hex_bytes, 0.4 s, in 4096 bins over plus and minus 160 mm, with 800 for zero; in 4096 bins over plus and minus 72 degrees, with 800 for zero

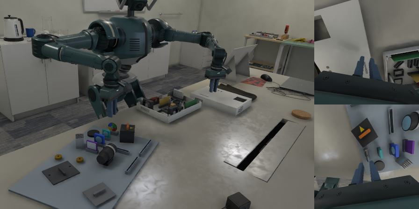R -156 470 970, 0 100 1, -35 1 -94, 18. L 355 474 1367, 1 100 0, -91 1 -40, 16. Base. Camera 578, 3 40 92, 100 -7 0

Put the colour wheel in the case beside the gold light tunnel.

8178188CE7F780C7F1D5A800800800800800800DB4800800800
